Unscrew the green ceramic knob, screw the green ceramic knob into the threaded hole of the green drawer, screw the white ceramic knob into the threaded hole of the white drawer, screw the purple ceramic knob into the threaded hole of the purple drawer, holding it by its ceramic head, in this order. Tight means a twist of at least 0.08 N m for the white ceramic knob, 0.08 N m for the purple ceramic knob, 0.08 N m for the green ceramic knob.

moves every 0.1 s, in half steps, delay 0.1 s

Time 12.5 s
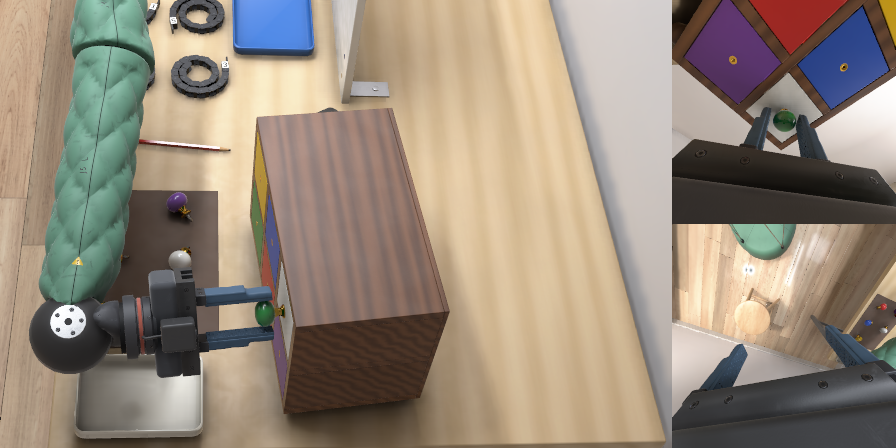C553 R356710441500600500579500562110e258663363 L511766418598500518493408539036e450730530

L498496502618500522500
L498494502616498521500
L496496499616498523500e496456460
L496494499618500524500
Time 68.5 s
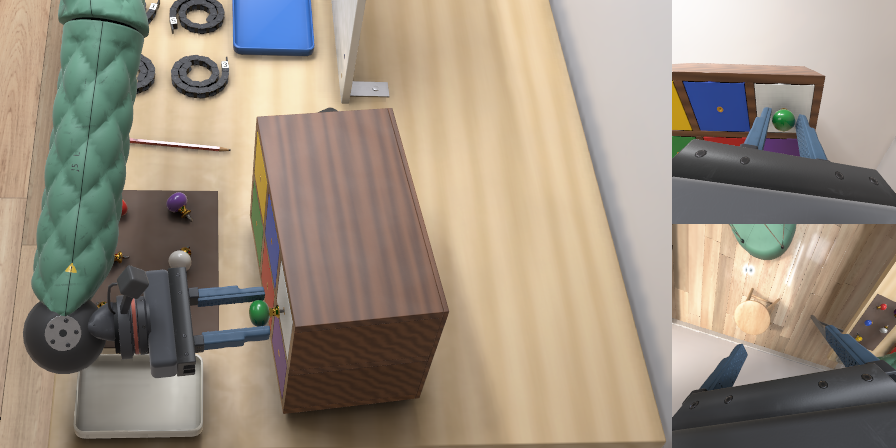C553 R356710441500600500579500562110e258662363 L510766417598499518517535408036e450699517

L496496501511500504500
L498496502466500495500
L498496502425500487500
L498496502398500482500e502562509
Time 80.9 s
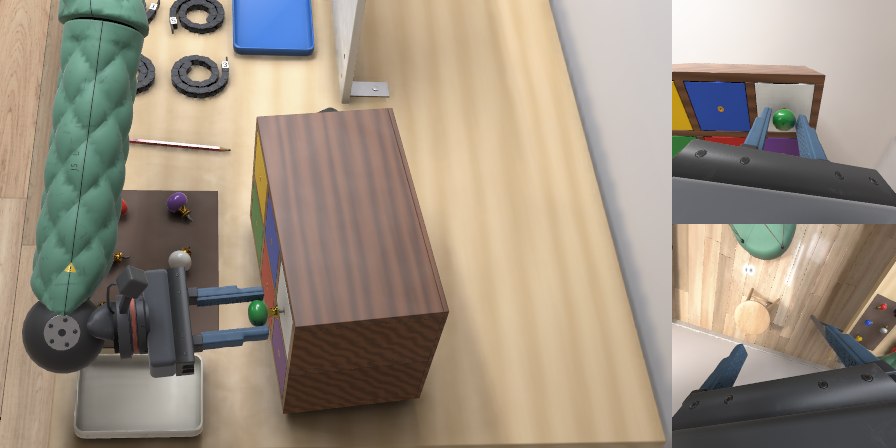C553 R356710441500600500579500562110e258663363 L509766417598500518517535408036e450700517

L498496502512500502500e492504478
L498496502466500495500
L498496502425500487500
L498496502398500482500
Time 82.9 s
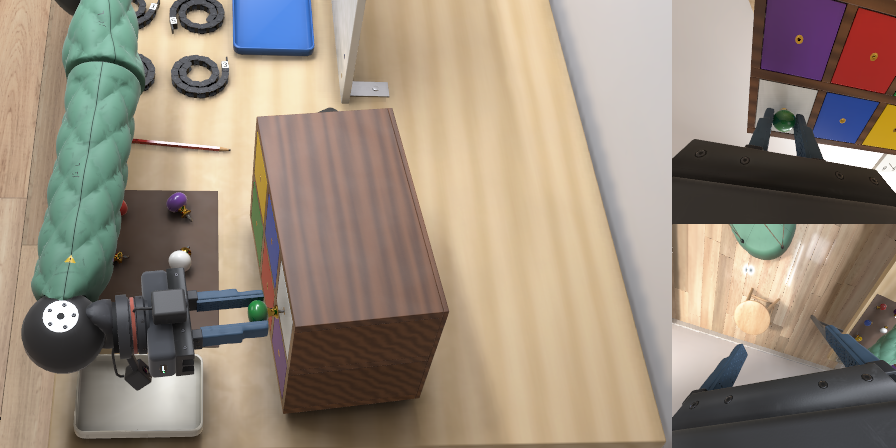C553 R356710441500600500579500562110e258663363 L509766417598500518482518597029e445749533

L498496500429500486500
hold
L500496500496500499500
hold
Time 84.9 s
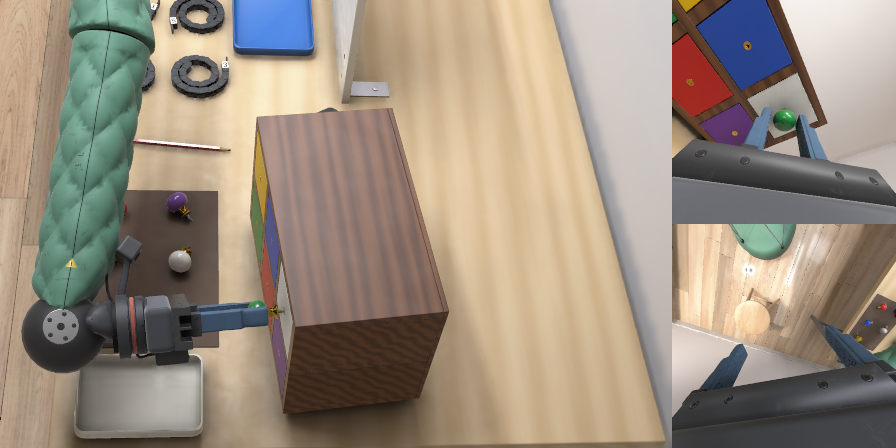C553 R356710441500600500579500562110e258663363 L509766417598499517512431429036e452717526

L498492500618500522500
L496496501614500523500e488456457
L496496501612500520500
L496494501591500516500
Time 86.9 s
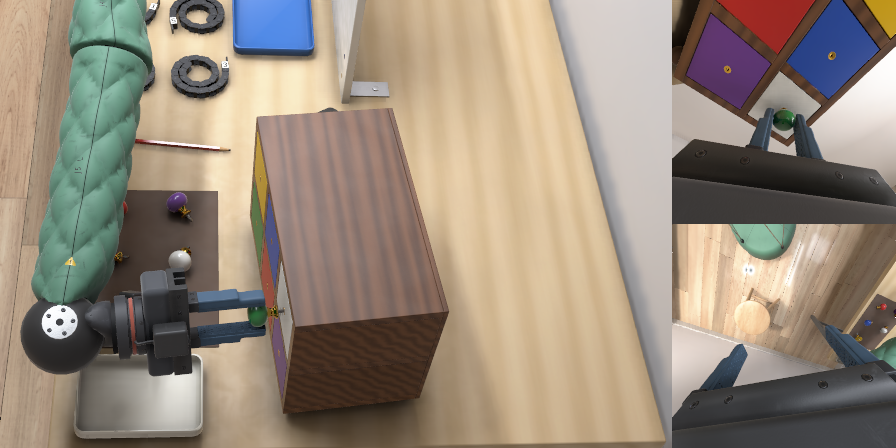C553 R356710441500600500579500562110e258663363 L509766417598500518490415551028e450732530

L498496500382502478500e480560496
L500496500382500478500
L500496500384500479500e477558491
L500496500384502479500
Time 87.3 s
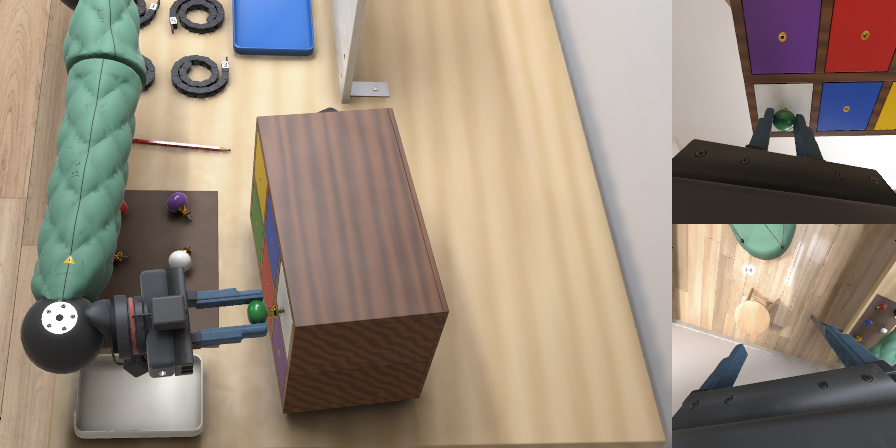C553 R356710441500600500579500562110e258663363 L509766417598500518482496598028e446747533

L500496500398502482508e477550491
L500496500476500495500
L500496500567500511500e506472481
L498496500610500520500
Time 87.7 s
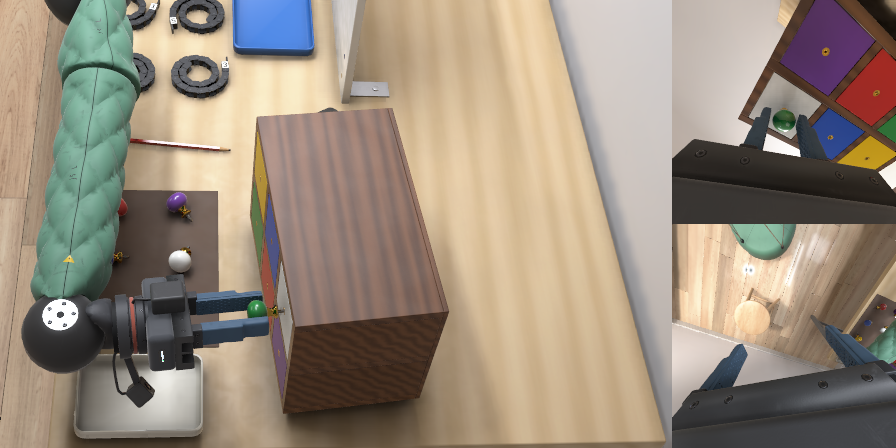C553 R356710441500600500579500562110e258663363 L510766417598500518482515597036e445749533

L496494501616500521500e514448480
L496494501618500522500
L498494502616500521500
L496496499620500522500e506454471
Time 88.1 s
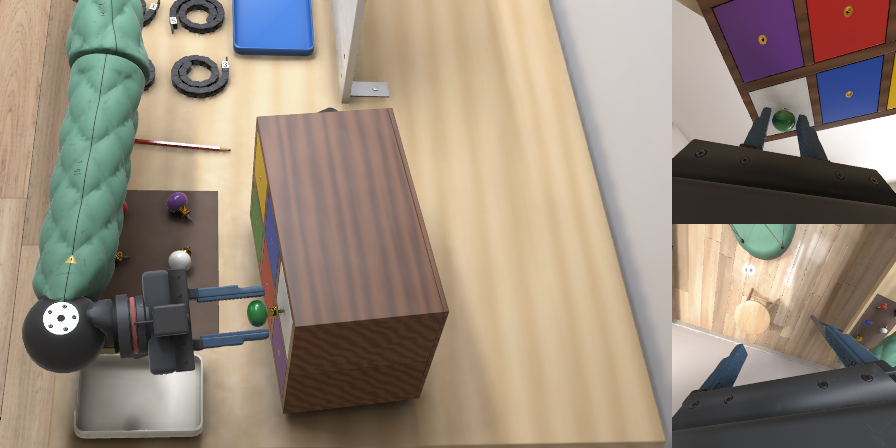C553 R356710441500600500579500562110e258663363 L510766417598500518486434574036e449738532

L496496499620500522500
L498494502616498521500e504448470
L498498502616498521500
L496494499618500522500e500452461
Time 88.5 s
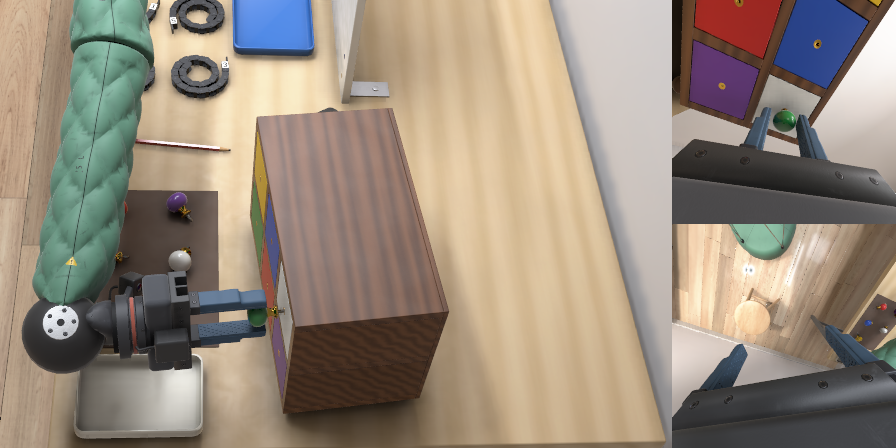C553 R356710441500600500579500562110e258663363 L510766417598499518500400496036e451726529

L494496499616500523500
L496494501614500521500e496452458
L496496501616500521500
L498494500618498522500
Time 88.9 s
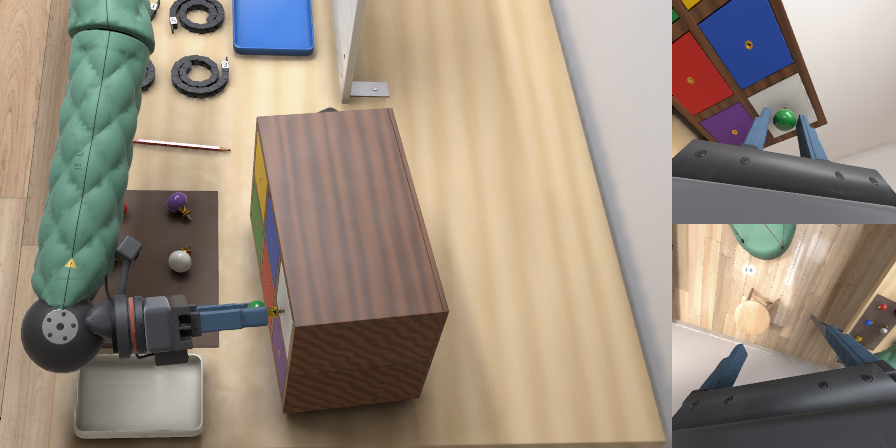C553 R356710441500600500579500562110e258663363 L509766417599500517513439422036e452713524

L498494500618498522500e489458455
L496496499616500521500
Re504510499 L496494501612500520500e485456454
L495496503588500518500
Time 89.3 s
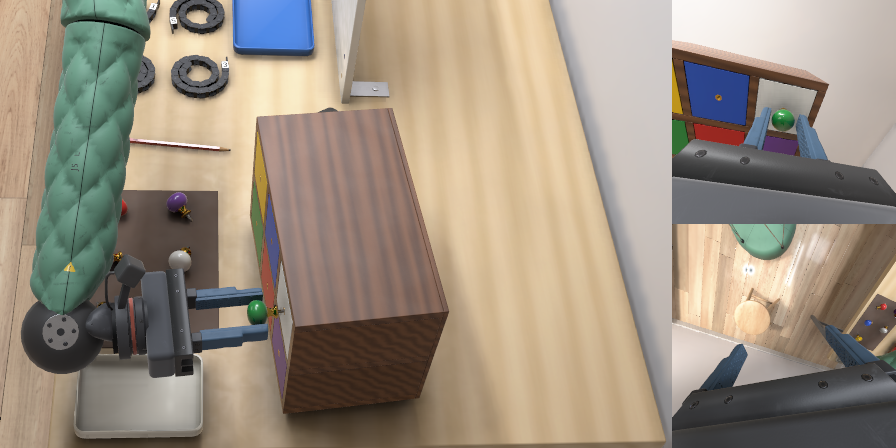C553 R356710441500600500579500562110e258663363 L509766417598500518517521404036e450702518

L496494501559500512489
L498496502510498502500
L498496500467498493500
Re503514496 L498498502425500487500e500548502
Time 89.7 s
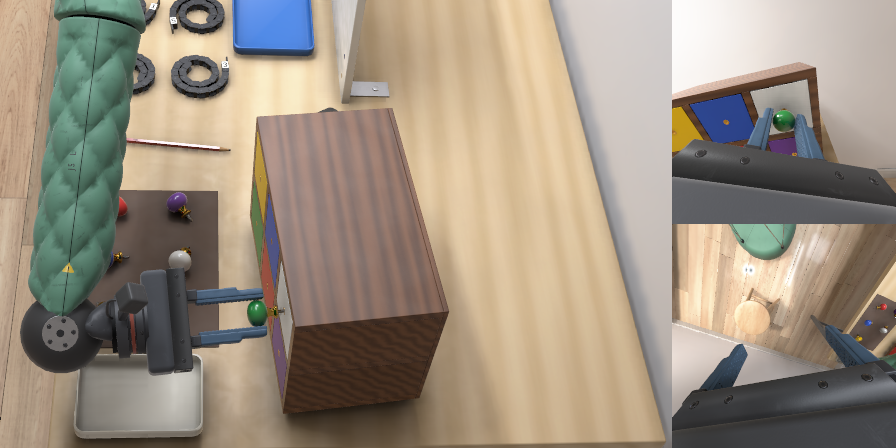C553 R356710441500600500579500562110e258663363 L509766417598500518517534408029e450700517

L498498502398502482500
L498498502384500479500
L498498502382500478500e498566508
L498498500378500478500
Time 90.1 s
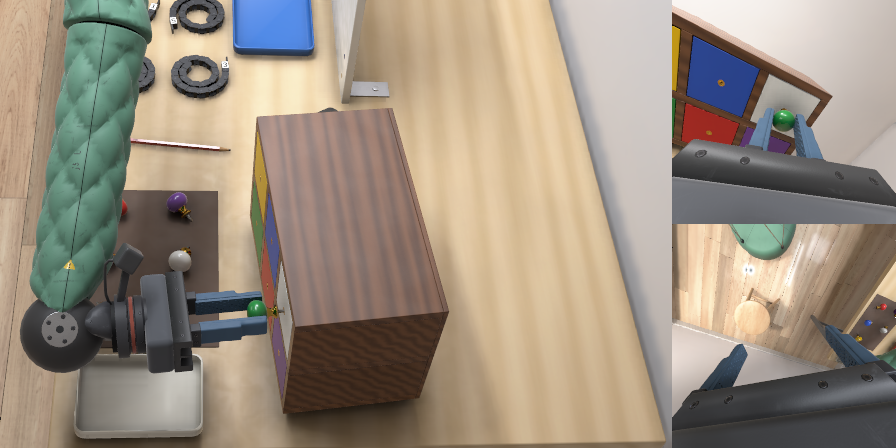C553 R356710441500600500579500562110e258663363 L509766417598500518516456412029e451711523

L498498500380500478500
L498498500380500478500e493568507
L498496500382502478500
L498496498382502480500
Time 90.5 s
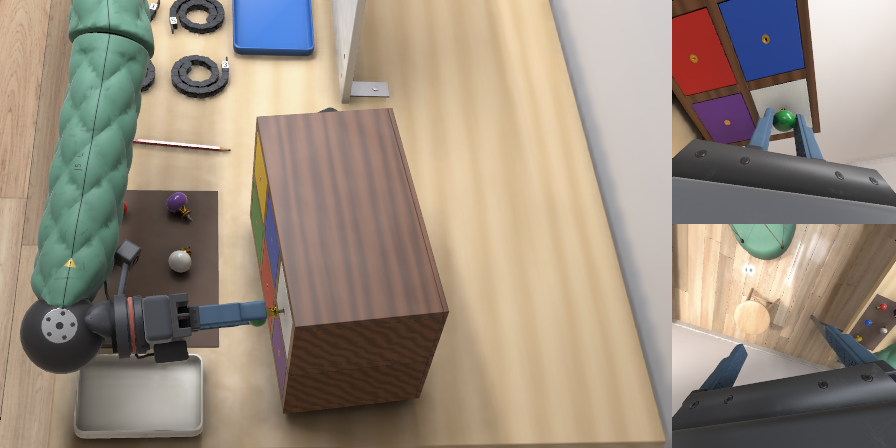C553 R356710441500600500579500562110e258663363 L509766418598499518506406467029e451720527

L500496498380500480500e487564504
L500496500378500478500
L498494498378500478500e484560501
L498494500382502478500
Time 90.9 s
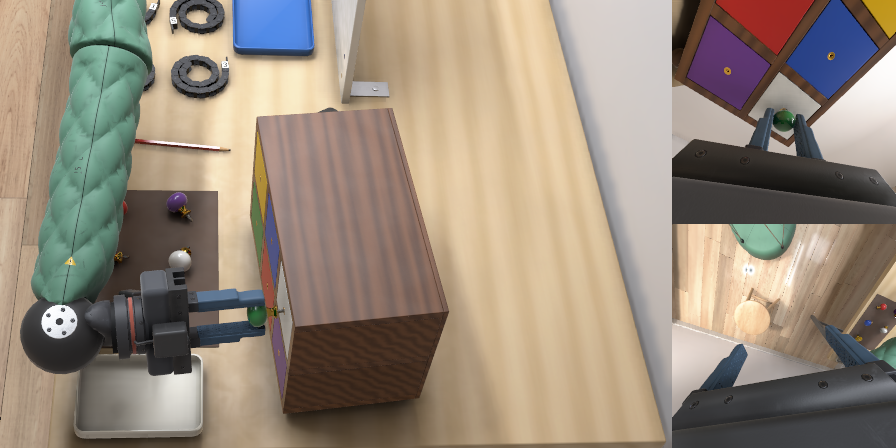C553 R356710441500600500579500562110e258663363 L509766418598500518489420559029e449735531

L498494500380502478500e480562496
L500494500380500478500
L500494500382500478500e475562491
L500494500380500476500e475558491
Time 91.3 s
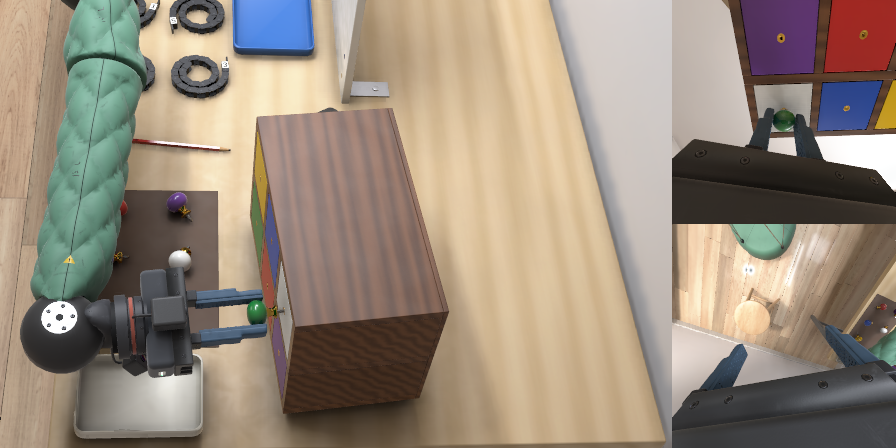C553 R356710441500600500579500562110e258663363 L509766417598501518482495598029e446747533

L500496500388500478500
L500496500431500486500
L500496500475502495500
hold
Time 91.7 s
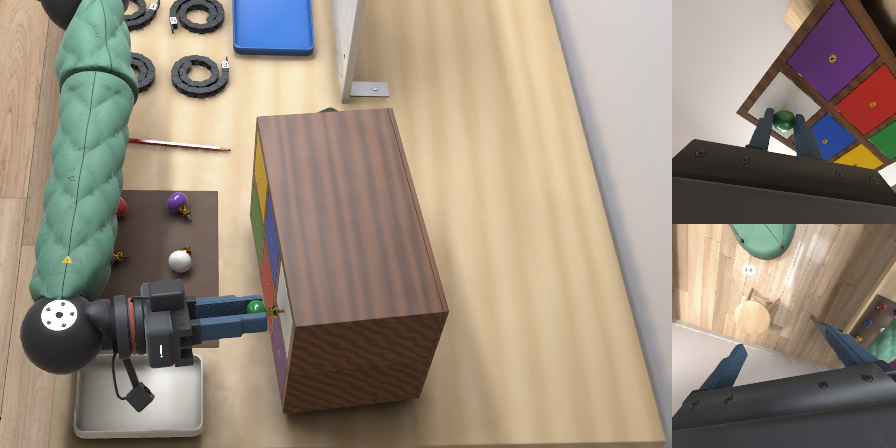C553 R356710441500600500579500562110e258663363 L509766417598500518484548586029e443754534

hold
L500496500549500508510e505476483
L500496500596500517507
L500496500620500522500e516446481
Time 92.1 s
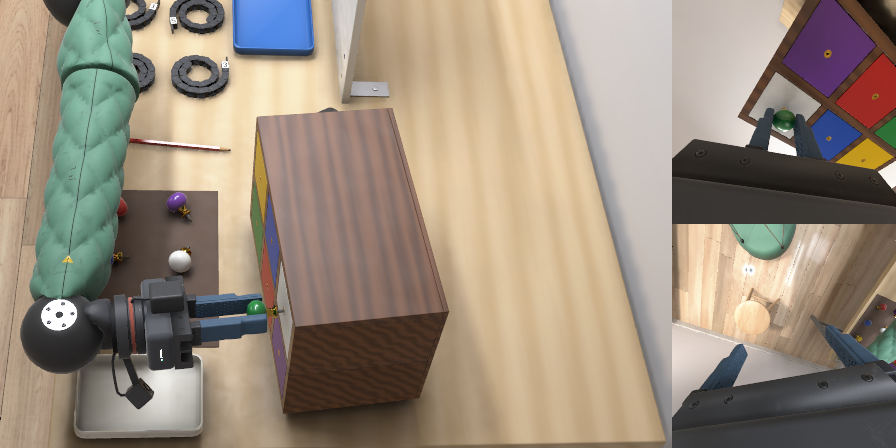C553 R356710441500600500579500562110e259663363 L509766417598500518482516597037e445749533

L498496502618500522500
L498492502618500522500e512446480
L496494501616500521500e509450475
L496492501618500522500
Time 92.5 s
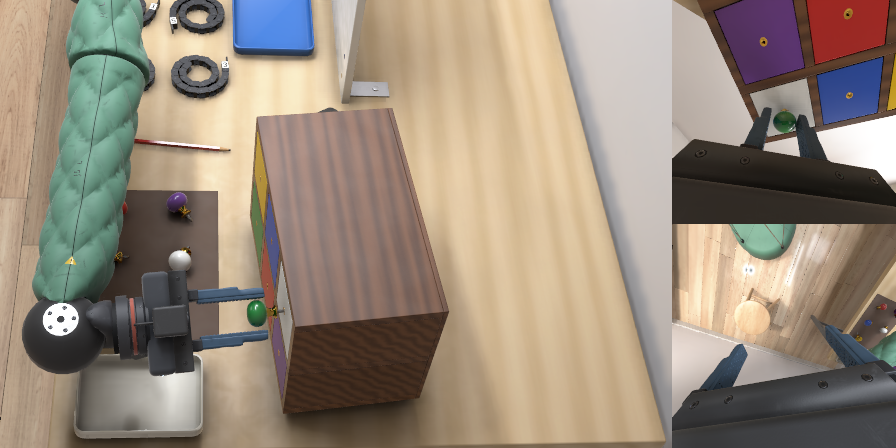C553 R356710441500600500579500562110e258663363 L510766417598499518487434574036e449737532

L496496501618500522500e504456468
L498496500616500521500
L498496500616500521500e501452464
L496496501616498521500
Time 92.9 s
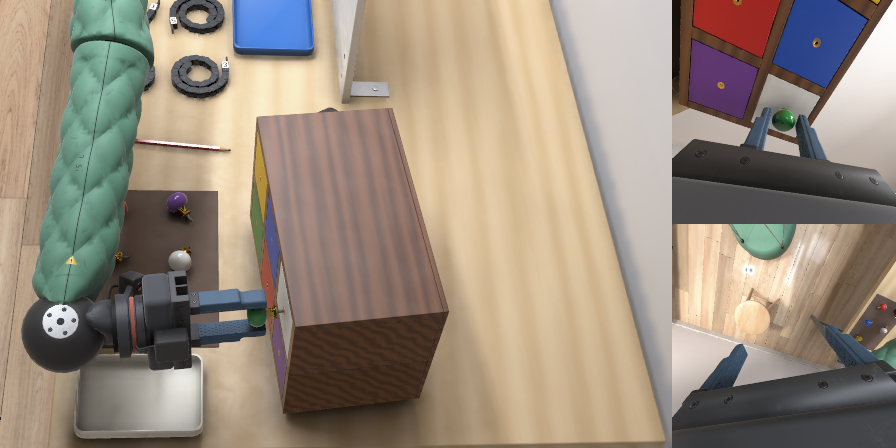C553 R356710441500600500579500562110e258663363 L509766417599500517500400497036e451726529

L496494501618498522500e498450461
L496496499618500522500
L496494499618500522500
L496494501618500522500e492454458
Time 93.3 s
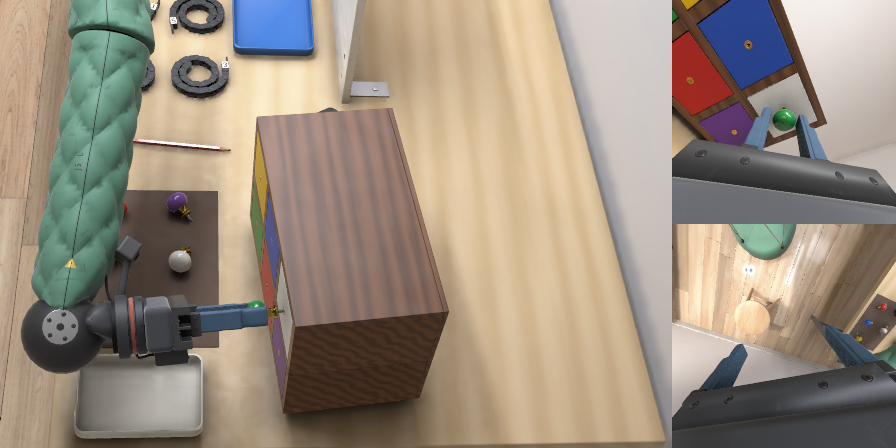C553 R356710441500600500579500562110e258663363 L509766417598500517512431429036e452717526

L496496501616500521500
L496494499618500522500
L496496499612498520500e484456450
L498494502591498516500
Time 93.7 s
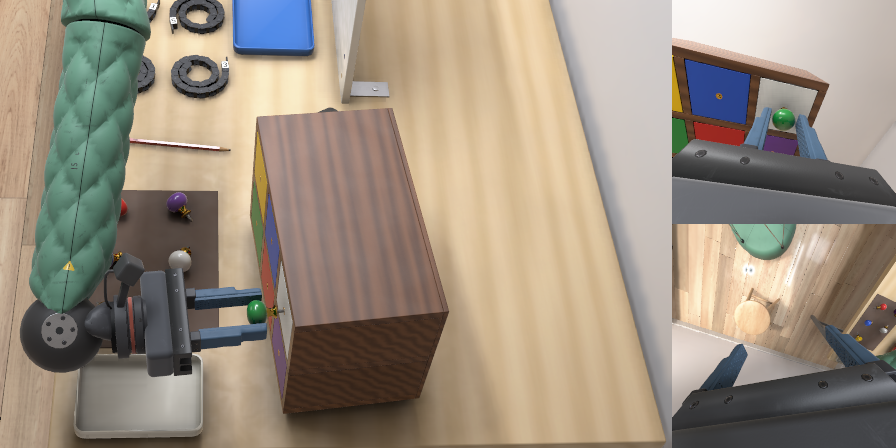C553 R356710441500600500579500562110e258663363 L509766417598500517517521404036e450702518

L496494501557500511490
L498496502511500504500
L498496502468500496500
L498498502425500487500
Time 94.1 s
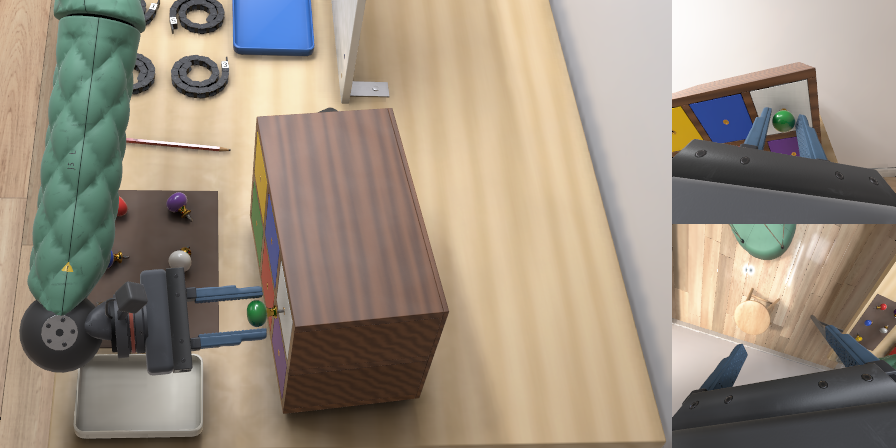C553 R356710441500600500579500562110e259663363 L509766417598500517516534408029e450700518

L498498502396500481500e502560511
L498498502382498478500
L498498500382498478500
L498498500380500478500e496570507
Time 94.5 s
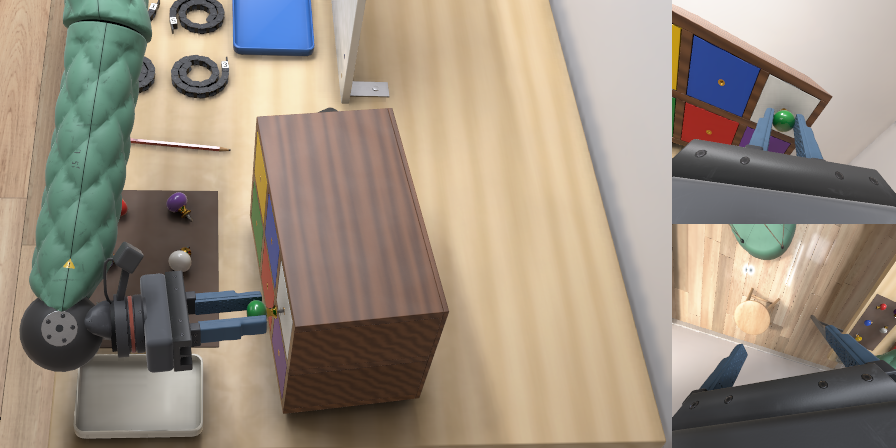C553 R356710441500600500579500562110e258663363 L509766417598500518517466408028e451708522

L498498500380500478500
L498498500382500478500
L498498498380500478500e491566506
L498496498380502478500
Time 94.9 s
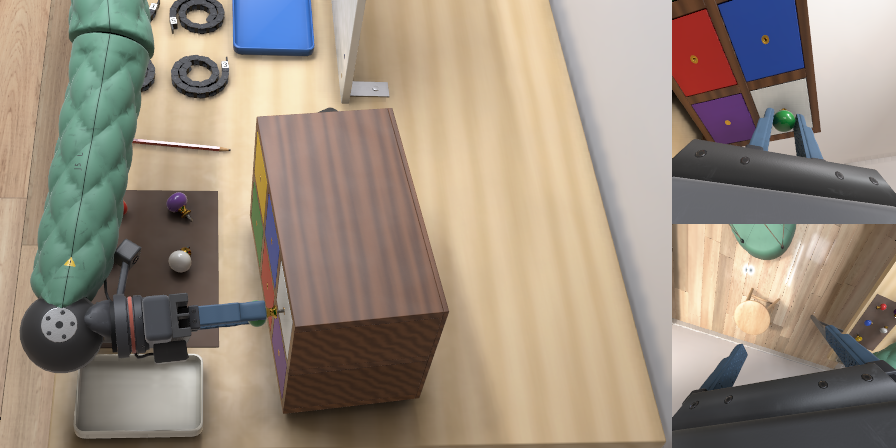C553 R356710441500600500579500562110e258663363 L509766418598500518506406467028e451720527

L498496498382502478500
L498496500378500478500e484564499
L500496500380500480500
L498494498378502478500e482560498
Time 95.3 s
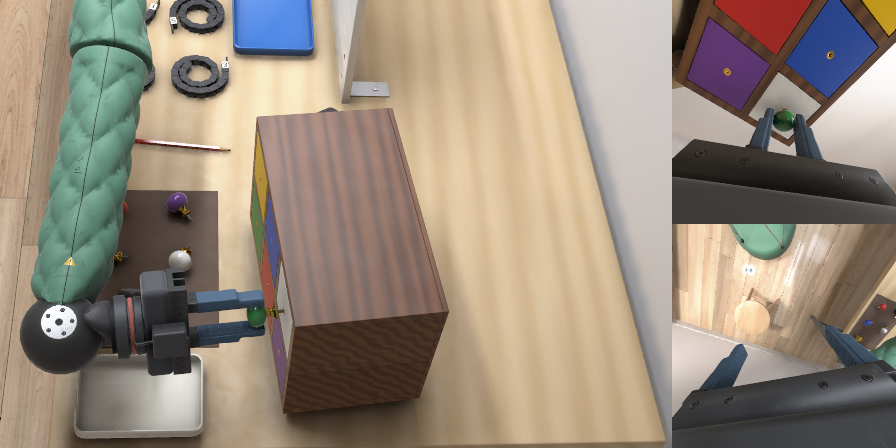C553 R356710441500600500579500562110e258663363 L509766417598500518489420559028e449735531

L498494500380502478500
L500494500380502478500e479562494
L500494500380500478500
L500494500380500478500e475558491
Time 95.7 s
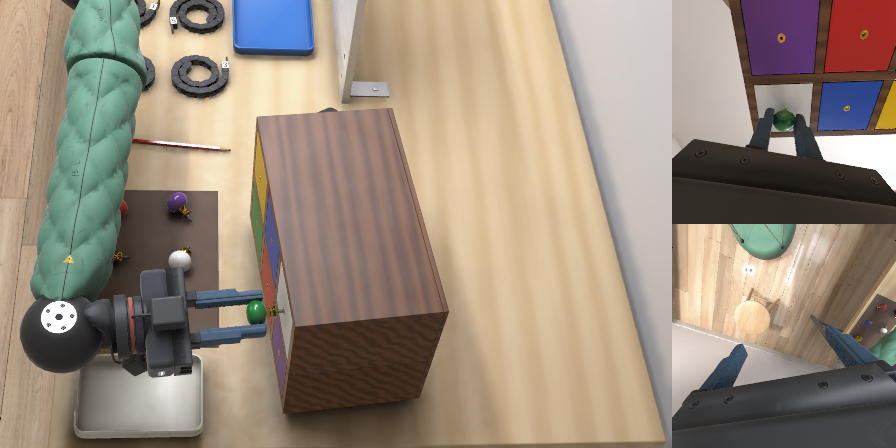C553 R356710441500600500579500562110e258663363 L509766417598500518482496598028e446747533

L500496500398500482508
L500496500478500496500
L500496502563500511500e506474481
L500496500611502518500
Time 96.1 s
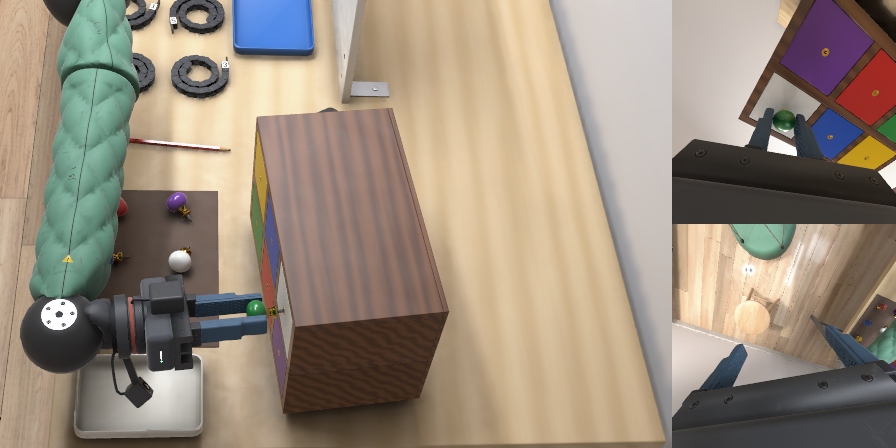C553 R356710441500600500579500562110e258663363 L509766417598500518482515597036e445749533

L498494502616502521500e514448480
L496494501616500521500
L496492501616500521500e510450471
L496496501616500521500e508452471
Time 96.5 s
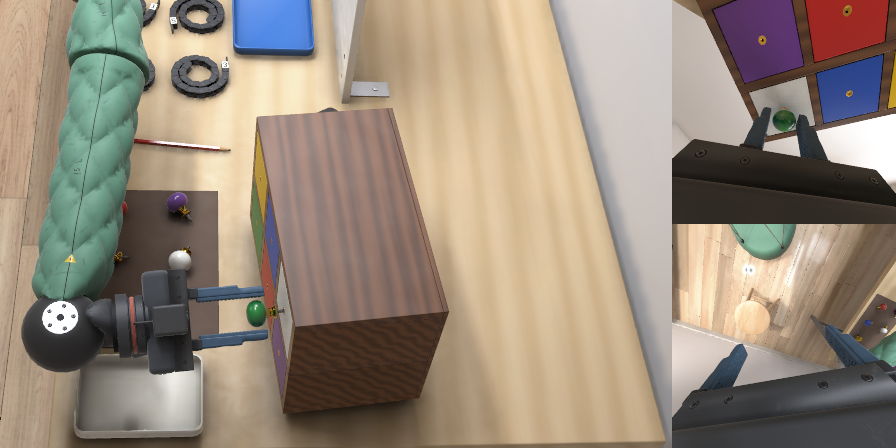C553 R356710441500600500579500562110e258663363 L509766417599500517487434574036e449738532

L498494500618500522500
L498496500616498521500e502452470
L496496501618498522500
L496494501616500521500
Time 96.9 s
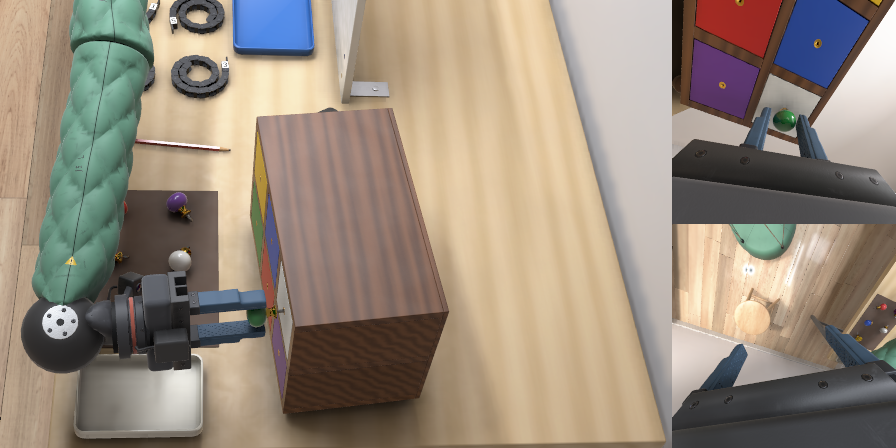C553 R356710441500600500579500562110e258663363 L509766417598500518500400498036e451726529

L496496499618500522500e497454463
L496496499618500522500
L496494499612500520500e494454460
L496496501591500516500
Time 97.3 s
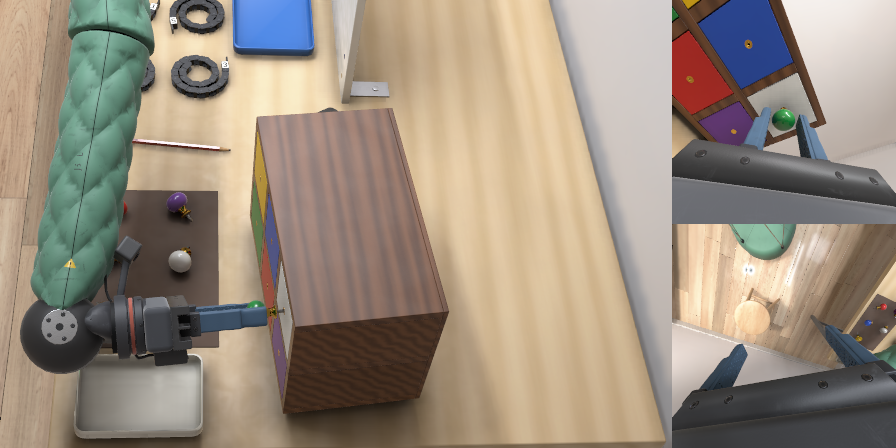C553 R356710441500600500579500562110e258663363 L509766417598500517513437423036e451714524

L498494502557500509489
L498498502510500502500
L498496502466500495500
L496496501425500487500e495544497
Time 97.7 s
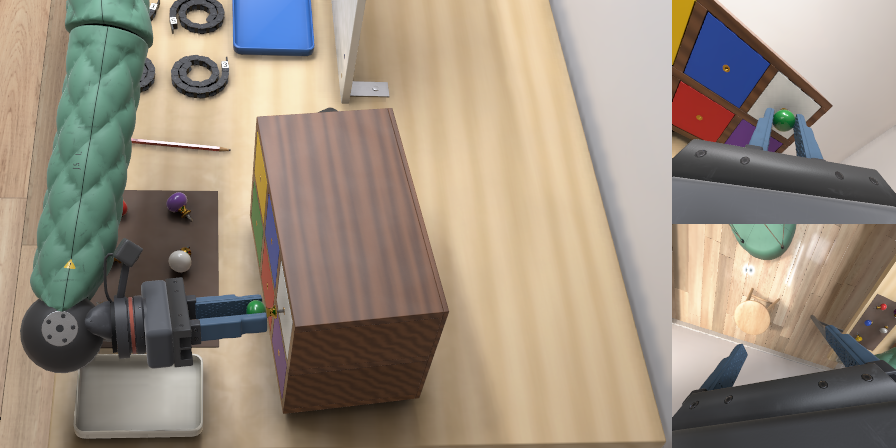C553 R356710441500600500579500562110e259663363 L509766417598500517515448416028e452713524

L496496501398500482500
L496496499386500479500e491564502
L498496500382500480500
L498496500382500480500e489562504
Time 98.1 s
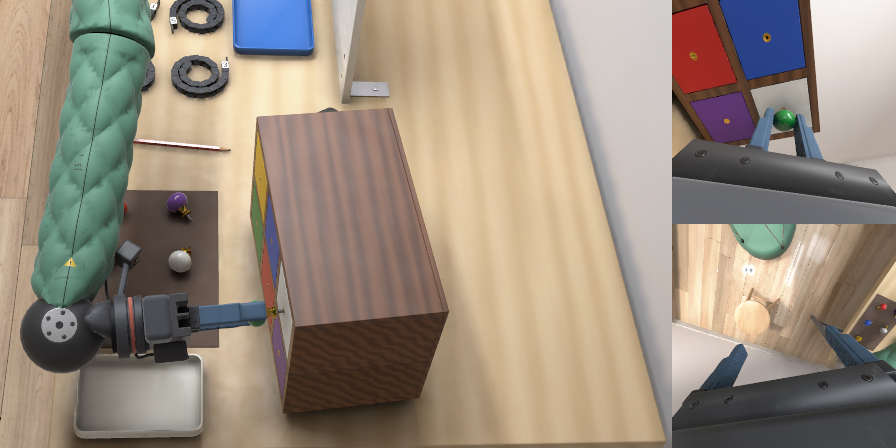C553 R356710441500600500579500562110e258663363 L509766417598500517504402478029e451723528

L498496500382500478500
L498496500382500478500
L498496500382500480500e484560501
L498496500384502481500
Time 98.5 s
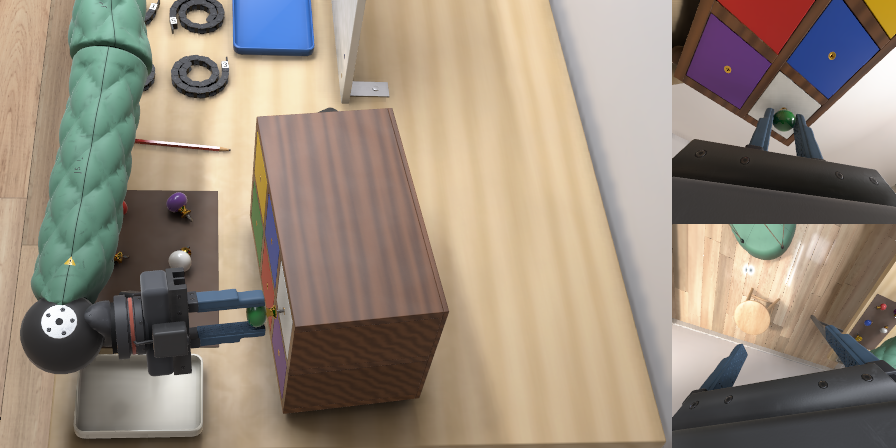C553 R356710441500600500579500562110e258663363 L509766417598500518489422561028e449735531

L498496500386502479500
L498496500382500478500e479560494
L498496500384500479500
L498496500384500479500e475558491
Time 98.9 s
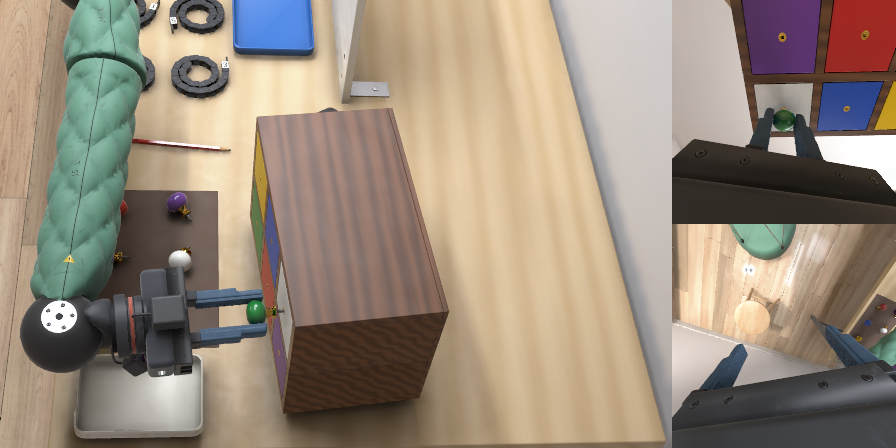C553 R356710441500600500579500562110e258663363 L509766417598500518482496598028e446747533

L498496500390500480500
L498496500429500488500
hold
hold
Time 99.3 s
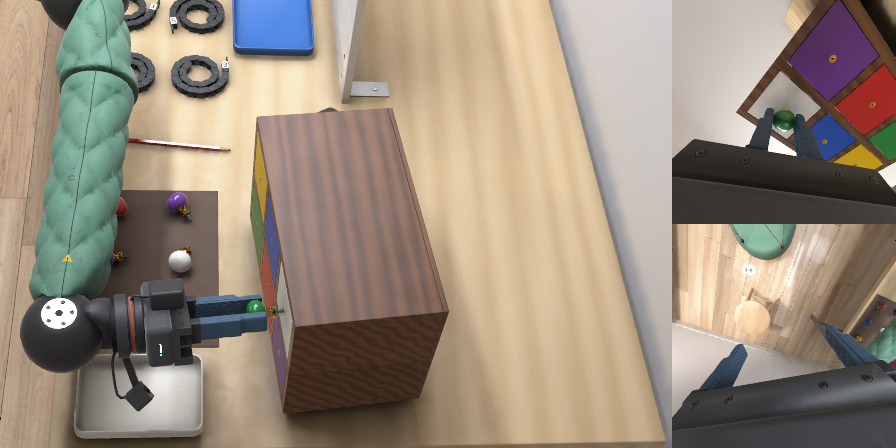C553 R356710441500600500579500562110e258663363 L509766417598500518484548586028e443754534

hold
L498496500545500507508e504480482
L498496500589500516500
L498496500608500520500e515450478
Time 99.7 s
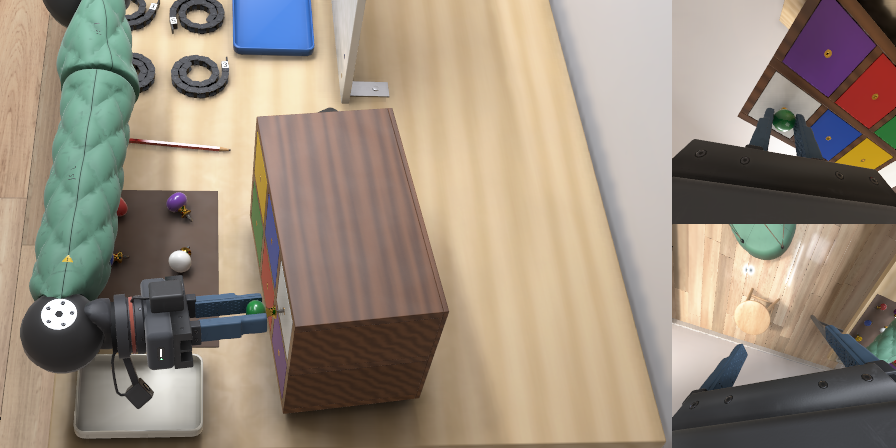C553 R356710441500600500579500562110e258663363 L509766417598500518482520596036e445750533

L498496500610500520500
L498492502610500520500e513448478
L496496501610500520500e509454475
L498494502608500520500
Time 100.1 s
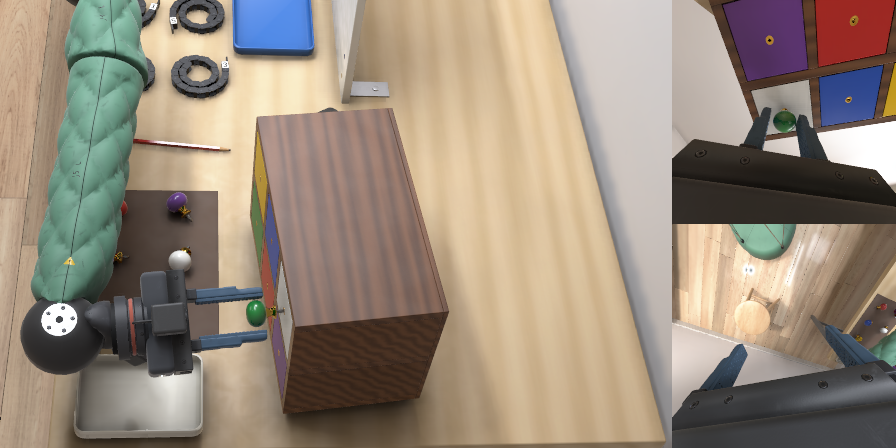C553 R356710441500600500579500562110e258663363 L509766417598500518485441580036e449739532

L496496501608500522500e505458475
L496494499606500521500
L496494499606500519500e502456470
L496496499606500519500
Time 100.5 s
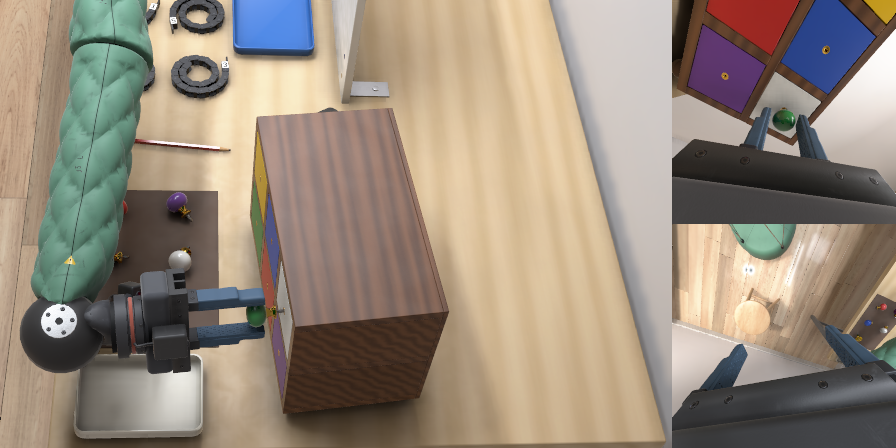C553 R356710441500600500579500562110e258663363 L509766417598500518498401513036e451728529

L496494499606498519500e497456463
L496496501608498520500
L496494501604500519500
L498496502580500516500
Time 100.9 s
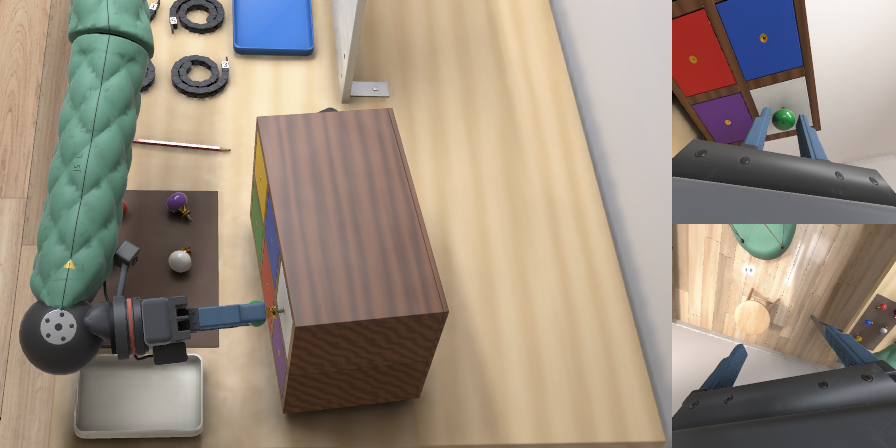C553 R356710441500600500579500562110e258663363 L509766417598500518511421440036e451718526

L498496502553500511489e494482470
L498496502510500502500
L496496499469500494500
L498496500431500488500
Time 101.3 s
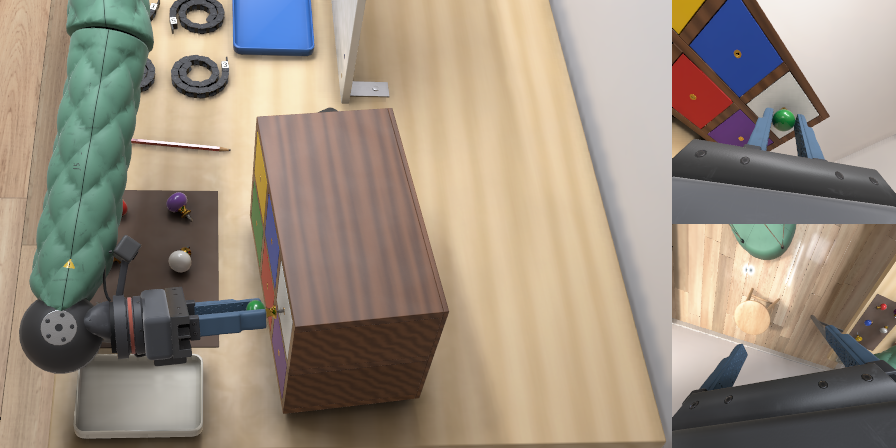C553 R356710441500600500579500562110e258663363 L509766417598500518512429430029e451716525

L498496500405500483500e492554498
L498496500394500481500
L498496500392500480500
L498496500390500480500e487558502
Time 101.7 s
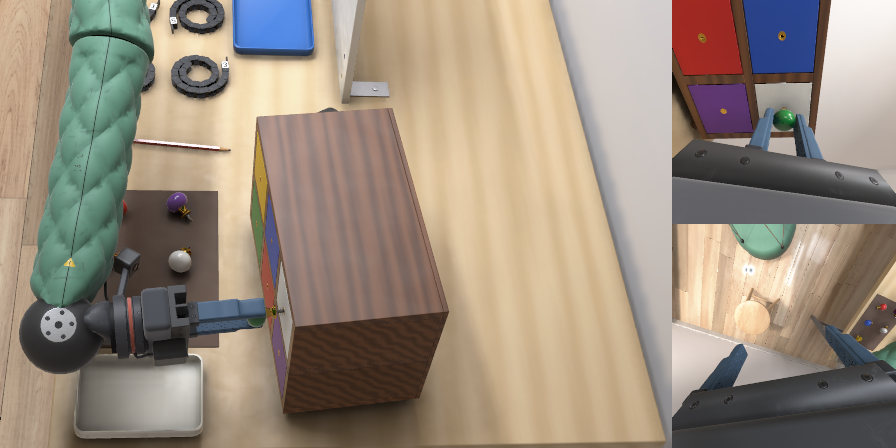C553 R356710441500600500579500562110e258663363 L509766417598500518500400496029e451726529

L498496500392500480500
L498496500392500480500
L498496500390500480500e482558496
L498496500390502480500
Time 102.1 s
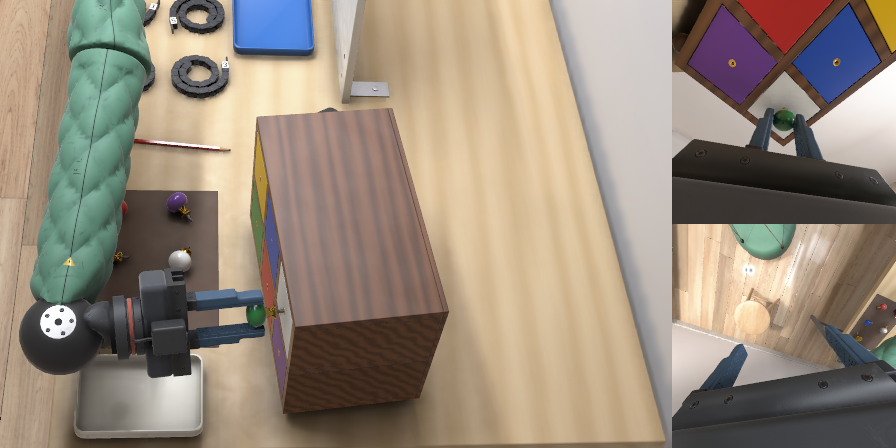C553 R356710441500600500579500562110e258663363 L509766417598500519487428568029e449737531

L500496500390502480500e481556494
L500496500392500480500
L500496500394500481500e478554489
L500496500392500478500
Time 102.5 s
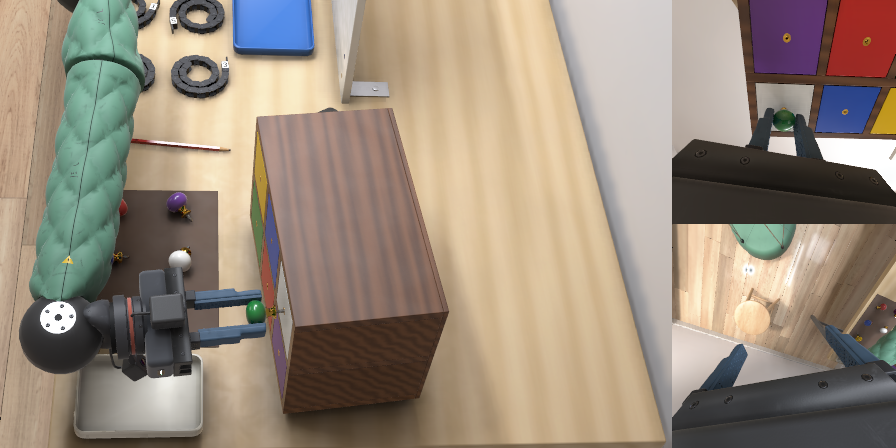C553 R356710441500600500579500562110e258663363 L509766417598501518482500598029e446748533

L500496500406500481510e479544492
L500496500482500496507
L500496500567500511500
L500496500608502520500e514454480
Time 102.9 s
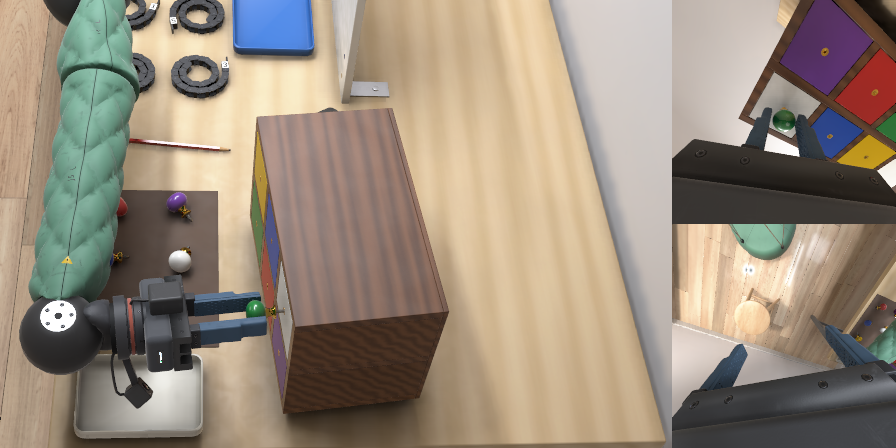C553 R356710441500600500579500562110e258663363 L509766417598500518482515597036e445750533

L498494502616500521500
L498492502616500521500e511450476
L496496501616500523500e509450473
L496494501620500522500
